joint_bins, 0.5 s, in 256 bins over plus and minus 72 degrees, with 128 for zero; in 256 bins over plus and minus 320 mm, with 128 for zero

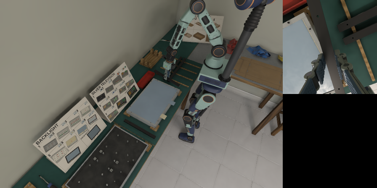R joints -7 34 16 133 -35 16 70, 356 126 104, 2 0 -100, -28 -96 0, 23. Torso joints 444. Base. Camera 51 1267 1226, 28 -58 -76, -90 -44 0

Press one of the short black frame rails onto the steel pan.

119 136 124 125 121 123 125 0 128 128 128 128
